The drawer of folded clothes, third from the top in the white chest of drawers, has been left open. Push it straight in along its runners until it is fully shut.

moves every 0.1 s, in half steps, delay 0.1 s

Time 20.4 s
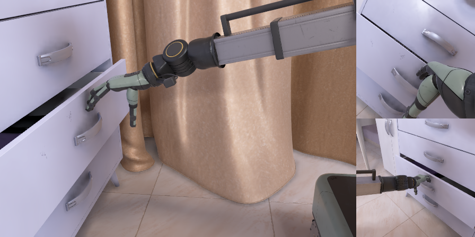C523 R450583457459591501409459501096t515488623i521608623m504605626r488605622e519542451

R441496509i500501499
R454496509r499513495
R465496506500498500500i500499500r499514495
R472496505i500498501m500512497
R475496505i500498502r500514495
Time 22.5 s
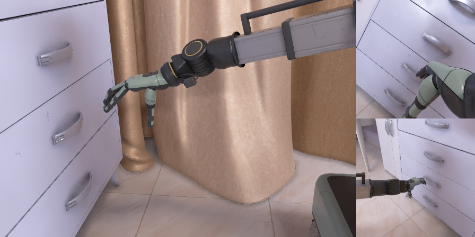C523 R469582454459591500409459501096t515488623i521605625m504607625r488608621e537541448

R520498497r500499501
hold
R502498501
hold
hold
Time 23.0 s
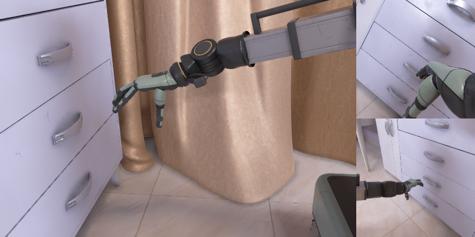C523 R472583454459591500409459501096t515488623i521605625m504607625r488607622e540541447

hold
hold
hold
hold
hold
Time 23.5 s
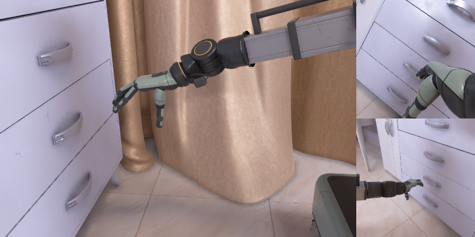C523 R472583454459591500409459501096t515488623i521605625m504607625r488607622e540541447

done
